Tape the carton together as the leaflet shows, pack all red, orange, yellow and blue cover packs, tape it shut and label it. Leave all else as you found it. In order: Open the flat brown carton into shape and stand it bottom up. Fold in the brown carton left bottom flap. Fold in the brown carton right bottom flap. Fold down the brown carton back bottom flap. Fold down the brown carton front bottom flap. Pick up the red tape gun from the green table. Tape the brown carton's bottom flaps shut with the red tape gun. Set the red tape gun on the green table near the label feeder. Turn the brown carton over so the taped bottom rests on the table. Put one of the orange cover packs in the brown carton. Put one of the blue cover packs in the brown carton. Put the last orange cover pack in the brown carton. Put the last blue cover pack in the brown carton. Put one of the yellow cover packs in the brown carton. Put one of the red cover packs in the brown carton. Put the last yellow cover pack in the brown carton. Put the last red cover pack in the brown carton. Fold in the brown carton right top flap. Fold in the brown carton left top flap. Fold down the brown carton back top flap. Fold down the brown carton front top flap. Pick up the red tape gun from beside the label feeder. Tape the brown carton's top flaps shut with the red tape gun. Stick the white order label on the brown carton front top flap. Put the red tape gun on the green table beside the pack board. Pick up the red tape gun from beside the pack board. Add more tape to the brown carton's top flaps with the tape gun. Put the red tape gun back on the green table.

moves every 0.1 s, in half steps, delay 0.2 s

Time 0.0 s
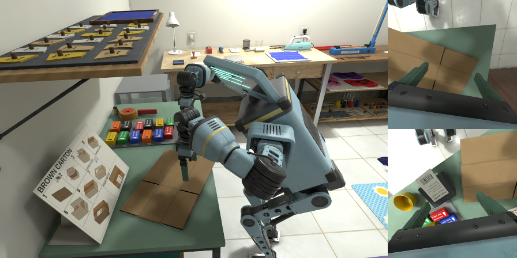C531 R490656531500600501473501404110e531616594 L491657437499600500474500403110e545623385

hold
L468500506509494515500
L415502516525488539500
L381496518535484554500
L373486516537482558500
L373472511537484563500
L376458503536486564500
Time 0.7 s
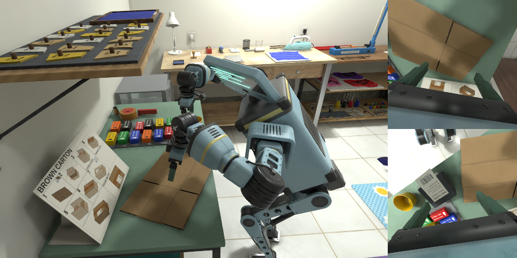C531 R490656531500600501473501404110e531616594 L470655440465592519482513403110e544632382

L383444496532488567500
L391436489531490568500
L406426484528492569500
L418420480525496570500
L435416479521498572500
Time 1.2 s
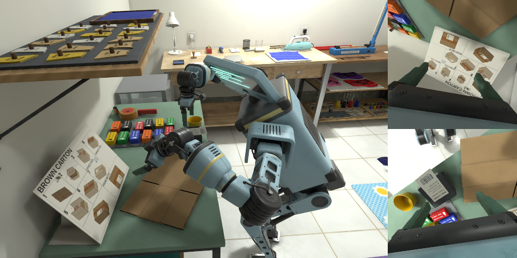C531 R490656531500600501473501404110e531616594 L440640438419548535478530407110e543647380

L452416480519502573500
L472418485514506572500
L491426492509510574500
L510438504504514573500
L526450516499518570500
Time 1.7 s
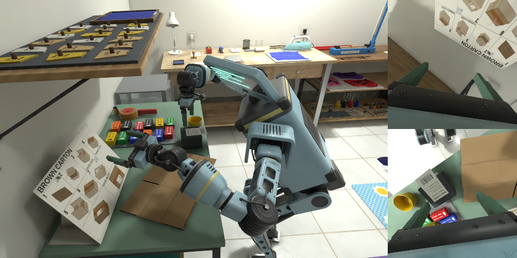C531 R490656531500600501473501404110e531616594 L430619434410484541456521413110e542659380

L540464527496522568500e496506502
L549478535492524563500
L558492543491526560500e483514508
L568506554487528560500e474534515
L575524570480534558500
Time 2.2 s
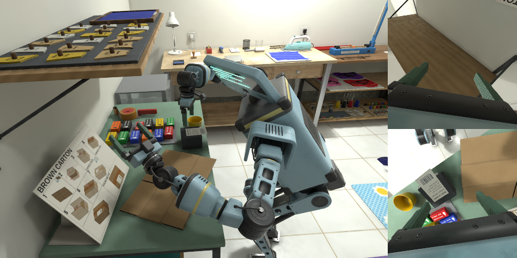C531 R490656531500600501473501404110e531616594 L440611441444441559437484424110e540663381

L577538581474538557500
L575552588470540552500
L570564592463540548500
L564570591457540544500
L552574586451538541500
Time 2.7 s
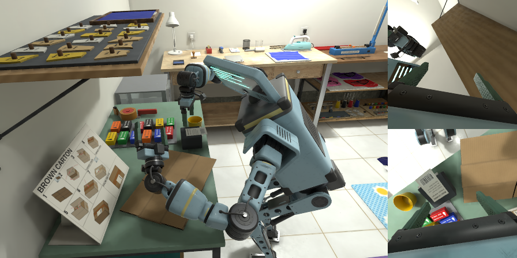C531 R490656531500600501473501404110e531616594 L460622463499445583436436457110e529673389

L539576581446534537500
L522570570441528534500
L503558560438520532500
L482538548436508531500
L473520533445500525500
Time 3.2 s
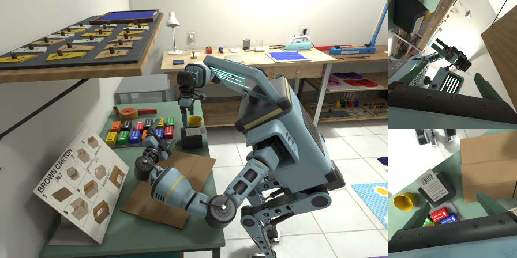C531 R490656531500600501473501404110e531616594 L468641483536497593457411514110e513671401

L482508515470498514500
hold
L498500499
L500498500500498500500
hold
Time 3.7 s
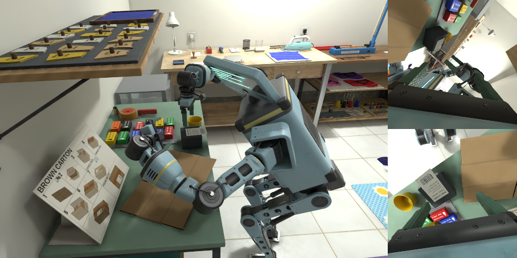C531 R490656531500600501473501404110e531616594 L464644487535525590467413536110e506664406

hold
hold
Re488522500
Re479542499
Re479548499
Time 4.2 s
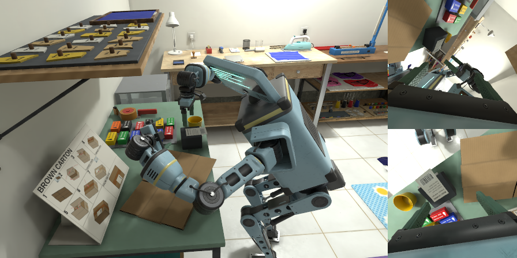C531 R490656531500600501473501404110e530618594 L464644487534525591467413536110e507664406

Re482544496
Re484540492
hold
hold
hold
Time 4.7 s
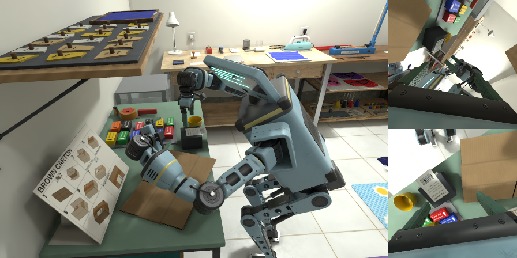C531 R490656531500600500473501404110e526628593 L464644487534525591467413536110e507664406

R500498500 L500496500
R502486501e499496497 L500486500e500492504
R503470499e501482494 L503470499e499480509
R501454498e504464493 L503454499e501466510
R500446500e507454493 L501446498e498460511
R499442502e508450491 L500442500500500500500e496458514
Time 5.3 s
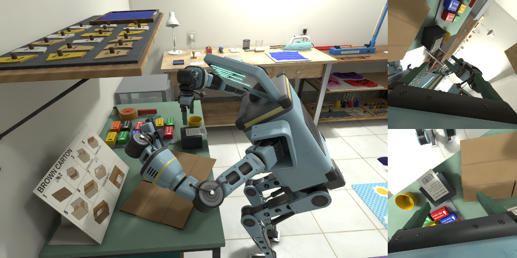C531 R490651531500600501473501404110e526624592 L464639487534525591467413536110e507660408

R500450500e507456493 L499450502e498460511
R500454500e506458494 L499454502e499460509
R500460500e505460496 L500460500e500462507
R498462499e507460497 L500464500e501462506
R498476499e503470499 L497478501e502470504
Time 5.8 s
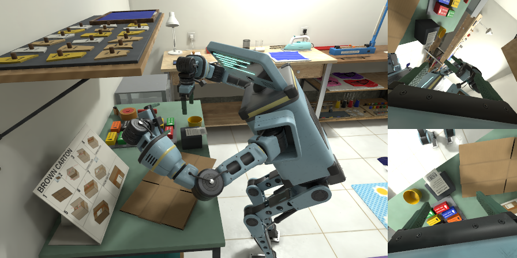C531 R490637531500600501473501404110e528612590 L464625487534525591467413536110e506649410

hold
R499502502
hold
hold
hold
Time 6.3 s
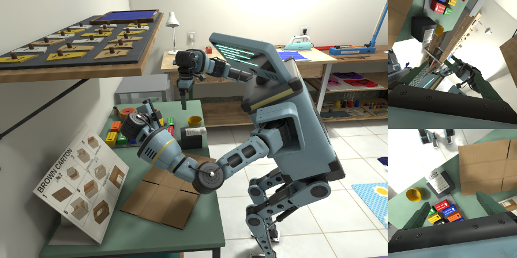C531 R490634531501600501473501404110e528608590 L464621487534525591467413536110e507645411

hold
B499501499
B498504498
B496508496
B495511494
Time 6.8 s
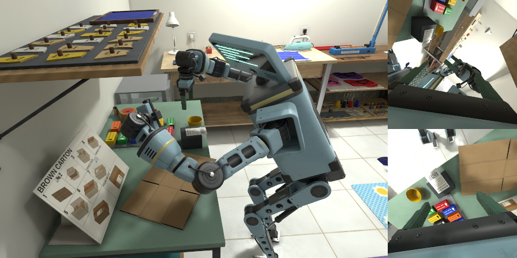C531 R490633531500600500473501404110e529608590 L464621487534525591467413537110e507645410

B494513492
B492516491
B490519489
B489522488
B488525486
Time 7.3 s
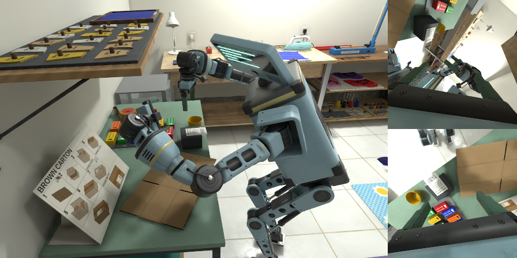C531 R492633526500600500470500405110e533608584 L465621483537525589469413537110e505645405

B488527485
B487529483
B485531482
B484533481
B483534481
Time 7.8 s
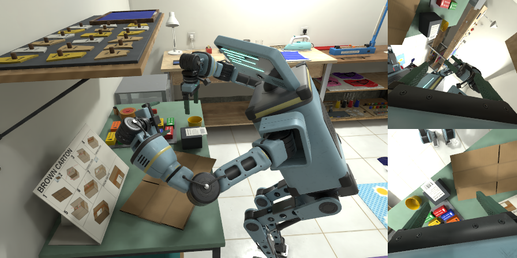C531 R496633517500600500464500407110e540608572 L466621475542525587471413539110e501645395

B483536480
B482537479
B482539478
B482539478
B481540477
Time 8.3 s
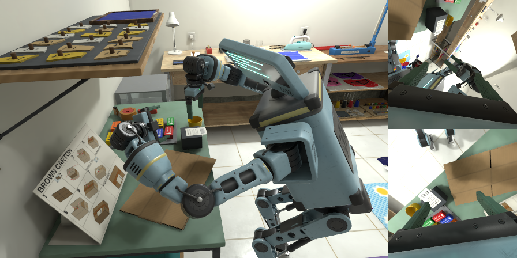C531 R500633504500600500457501410110e548608556 L467621465549525584474413541110e496645382

B481540477
B481541477
B481541477
B481540477
B481539478
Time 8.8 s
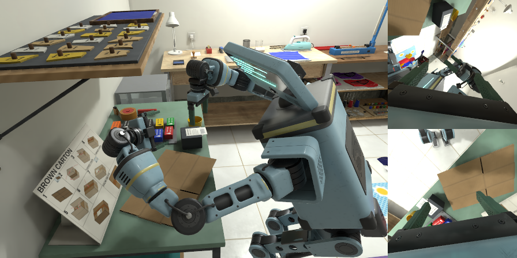C531 R503633489500600500449501414110e555608537 L467621454556525579478413543110e489645369

B482538479
B483537479
B483536479
B483535480
B484534481
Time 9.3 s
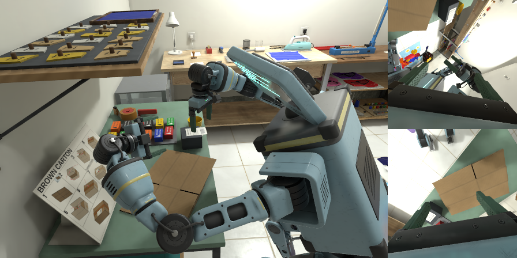C531 R505633475501600500443501418110e561608519 L466621443562525574481413545110e481645357

B485531482
B486529483
B487527485
B488525486
B489522488
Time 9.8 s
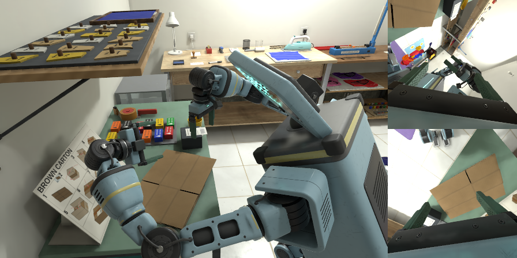C531 R506633464501600500437501422110e564608504 L465621434567525570484413546110e474645347

B491519489
B492516491
B493513492
B495511494
B496508496
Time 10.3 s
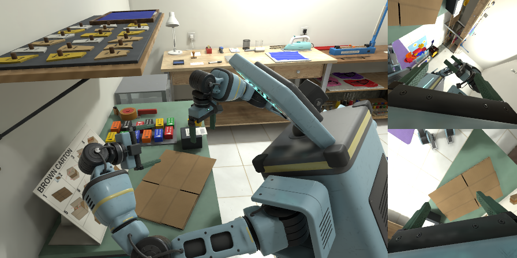C531 R506633457501600500434501424110e566608495 L464621429569525567486413547110e470645342

R499500502 B498505497
hold
hold
hold
hold
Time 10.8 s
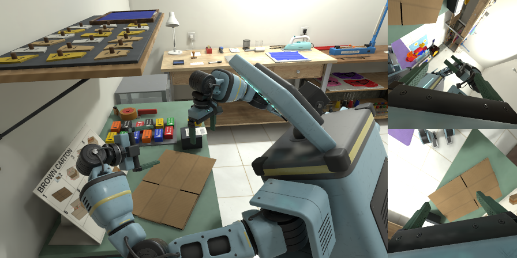C531 R506633456501600500434501425110e566608493 L463621428570525567486413547110e468645341

hold
R510532525492524514460e539506555 L506522525505506526460
R522564549483550527460e583518605 L514546553510512553460
R535584569476560532460e602544620 L520558574511518563460
R537588570472556530460e604574609 L518558577511520563460
